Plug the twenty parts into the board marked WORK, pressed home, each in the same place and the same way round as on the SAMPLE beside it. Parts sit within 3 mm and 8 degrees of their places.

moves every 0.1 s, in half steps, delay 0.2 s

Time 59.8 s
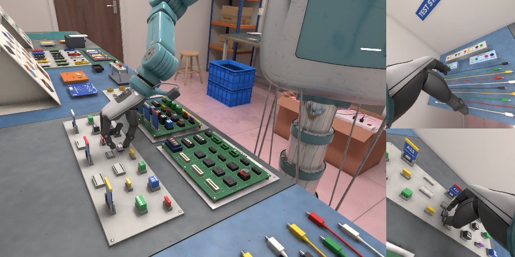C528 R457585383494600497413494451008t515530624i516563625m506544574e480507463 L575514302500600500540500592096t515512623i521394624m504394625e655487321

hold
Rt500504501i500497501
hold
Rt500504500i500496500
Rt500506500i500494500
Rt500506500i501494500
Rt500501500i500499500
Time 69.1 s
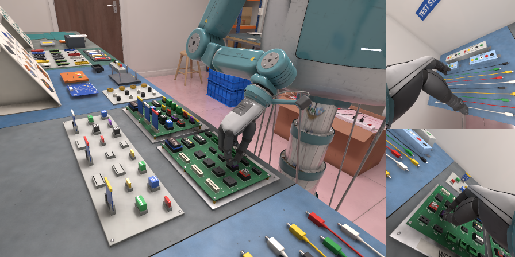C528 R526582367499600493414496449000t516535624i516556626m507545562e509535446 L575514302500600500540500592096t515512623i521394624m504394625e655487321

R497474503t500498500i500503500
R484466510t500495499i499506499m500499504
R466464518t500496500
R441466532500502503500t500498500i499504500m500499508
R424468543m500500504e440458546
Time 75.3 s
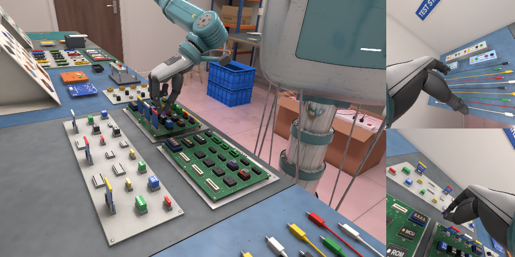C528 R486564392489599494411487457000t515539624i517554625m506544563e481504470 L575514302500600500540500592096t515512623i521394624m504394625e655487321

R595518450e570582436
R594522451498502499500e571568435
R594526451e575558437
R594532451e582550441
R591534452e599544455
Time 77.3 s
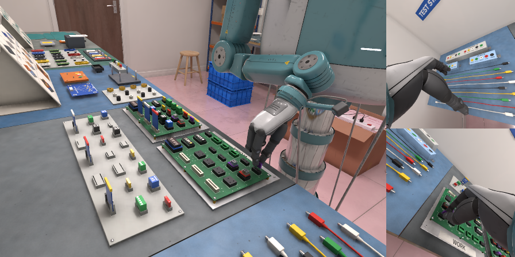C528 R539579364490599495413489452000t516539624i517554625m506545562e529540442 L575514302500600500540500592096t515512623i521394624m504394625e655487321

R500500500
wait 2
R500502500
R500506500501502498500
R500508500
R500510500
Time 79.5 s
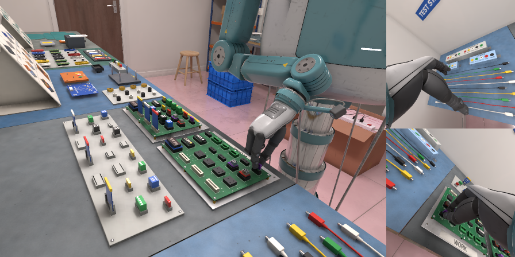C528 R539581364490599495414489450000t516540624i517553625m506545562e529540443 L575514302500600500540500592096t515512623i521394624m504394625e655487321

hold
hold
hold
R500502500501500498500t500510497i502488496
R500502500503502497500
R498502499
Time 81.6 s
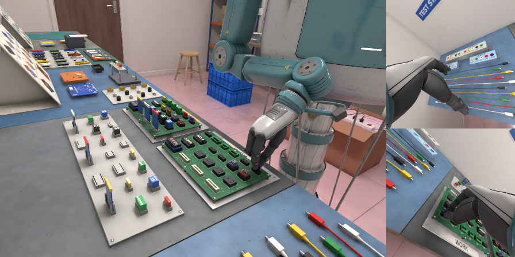C528 R539582364488599494414486451000t515541623i517553625m506545563e530540443 L575513302500600500540500592096t515512623i521394624m504394625e655487321

R500530506
R500526506
hold
R499520504
R497516503
R496510502
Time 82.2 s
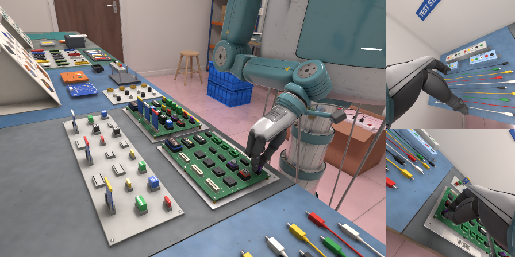C528 R539583364487599493414485452000t515542623i516553625m506545563e530540443 L576513302500600500540500592096t515512623i521394624m504394625e655487321

R496504502e493500496
hold
R497504500
hold
hold
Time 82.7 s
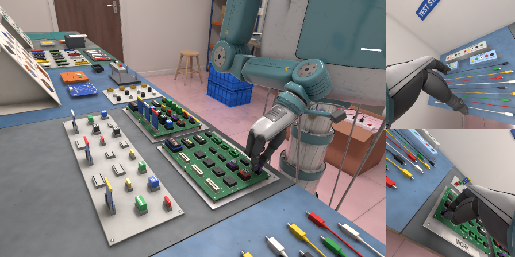C528 R539583364488599494414486451000t515541623i516553625m506545563e529540443 L575514302500600500540500592096t515512623i521394624m504394625e655488321

Rt502521491i504478490
R497502500t501507497i502492497
Rt500499500i500501500
R497498500t500499500i499501500
R499480502t500499500i499502500
R496460499t500499500i499502500
R482452490t500496499i499505499m500500502
R463458479t500495500m500501504
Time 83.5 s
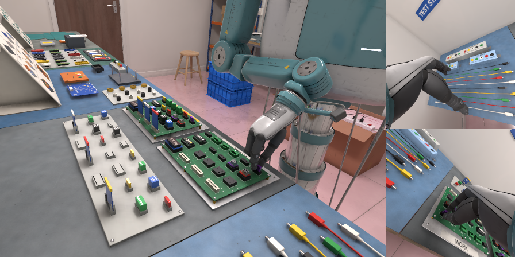C528 R539581364488599494414487451000t515538624i516556626m506545563e529540443 L575514302500600500540500592096t515512623i521394624m504394625e655487321

R440470465500502500500i499505500m500499506
R423480455t500497501m500499503e458490469
R411490450500502497500m500497505e451486468
R408498448m500499504e455486470
R406506446498502499500m500500505e459486471
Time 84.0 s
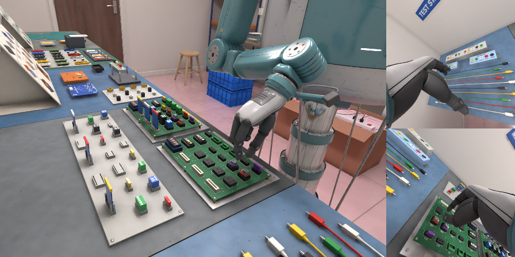C528 R527571358488599494413487452004t515533624i515561625m506544568e523539438 L575513302500600500540500592096t515512623i521394624m504394625e655487321

R408510448m500500502e462484468
R409516449500504500500m500500502e466484469
R417522453m500500501e472484468
R432526463498502499500
R451528474
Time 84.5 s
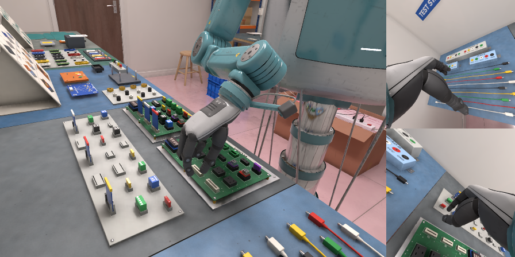C528 R502573343489599495412488454005t515532624i515561625m506543573e512535429 L575514302500600500540500592096t515512623i521394624m504394625e655487321

R475530486
R492530494
R500528500
R502524501
R502514501
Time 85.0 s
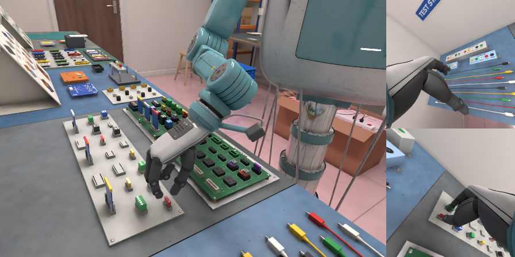C528 R491581337490599494412488455005t515532624i515561625m506543574e510533424 L575514302500600500540500592096t515512623i521394624m504394625e655487321

hold
hold
hold
Rt500505500i500496500
hold
Rt500505500i501495500
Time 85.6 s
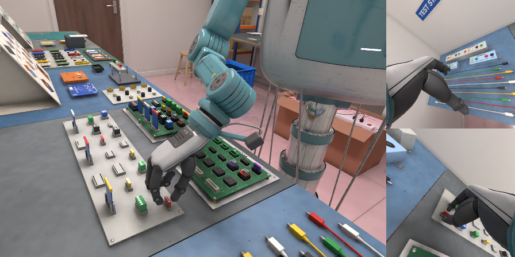C528 R491584337490599494412488455005t515532624i515561625m506543574e511534425 L575514302500600500540500592096t515512623i521394624m504394625e655487321

Rt500505500i501495500
Rt500505500i501495500
Rt500503500i500495500
Rt500504498i500496498
Rt501508497i501492497m500500497
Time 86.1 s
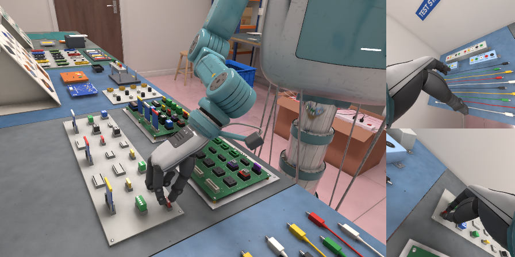C528 R491584337490599494412488455000t515538625i516556626m506543574e511534425 L575514302500600500540500592096t515512623i521394624m504394625e655487321

Rt501512495i502489495
Rm500500497
R500498500t501512496i502489496m500500497
R500492500t502512496m500500497
R500486500m500500497
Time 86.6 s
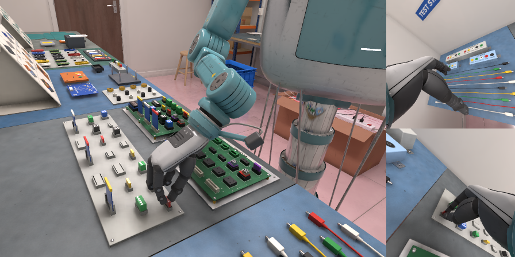C528 R491584337490599494412488455000t515539624i516554625m507543571e511534425 L575514302500600500540500592096t515512623i521394624m504394625e655487321

R500482500
R498486499m500500497
R498492499
hold
Rm500500497
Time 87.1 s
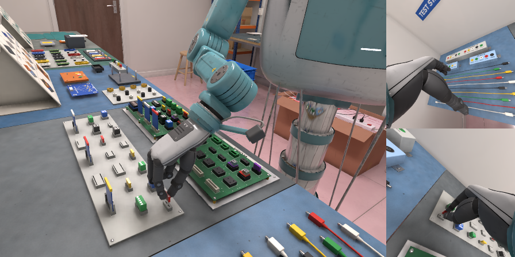C528 R491581337490599494412488455000t515540624i516555625m507544567e510533425 L575514302500600500540500592096t515512623i521394624m504394625e655487321

hold
R509496508
R524490521m500501499
R543482536
R562478550e513512540
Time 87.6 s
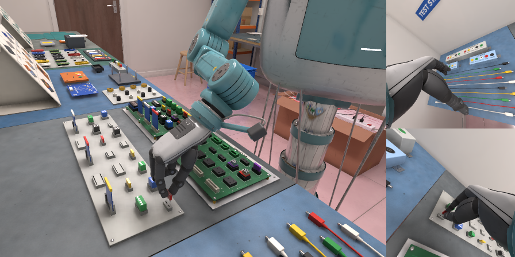C528 R493580338490599494412488455000t515540624i516555625m507544564e510534425 L575514301500600500540500592096t515512623i521394624m504394625e655487321

R576476562500502500500e519512545
R582478567e526514546
R585480567e532514546
R586486568e536512544
R583494569e536510544
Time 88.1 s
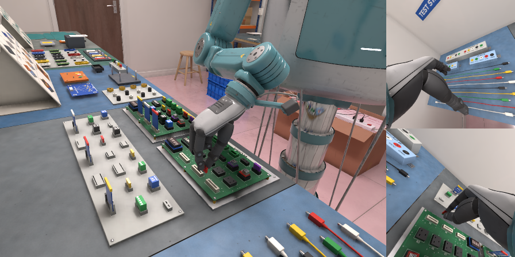C528 R511574353490599494411488455000t515540624i516555625m507545563e515537436 L575514302500600500540500592096t515512623i521394624m504394625e655487321

R579504565e537508542
R568512556500502500500e534506537
R553520543e528502529
R533528526
R514530512
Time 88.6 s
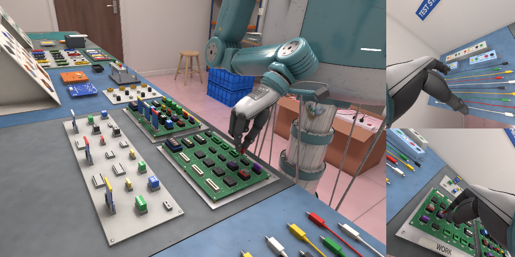C528 R531574370489599493411488456000t515540624i516555625m507545563e524539448 L575514302500600500540500592096t515512623i521394624m504394625e655487321

R503524503
hold
hold
hold
hold
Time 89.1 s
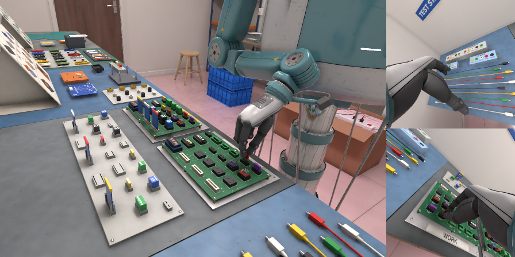C528 R534579372489599494411488456000t515540624i516555625m507545563e526539451 L575514302500600500540500592096t515512623i521394624m504394625e655487321

R500502500
R500506500
R500512500
R500514500
R500512500
hold
Rt503509497i502488496
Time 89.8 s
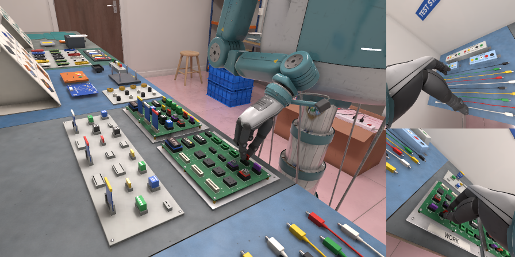C528 R534581372490599493411488456000t515541624i517554625m507545563e527539451 L575514302500600500540500592096t515512623i521394624m504394625e655487321

hold
Rt503512496i502485494
R502504501499500504500t504522491i504477489
R502506501496500507500t505527487i506472485
R502506501498500506500
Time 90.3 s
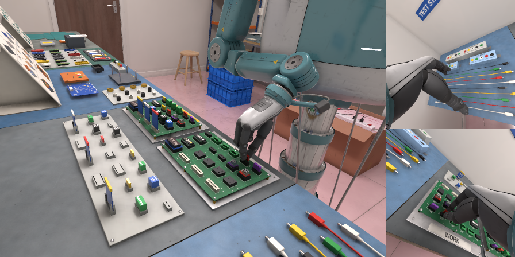C528 R534581372490599493411488456000t515541624i516554625m507545563e527539451 L575514302500600500540500592096t515512623i521394624m504394625e655487321

R500508500t505527487i506472485
R500510500
R499514502i506472484
R500520503
R500524503
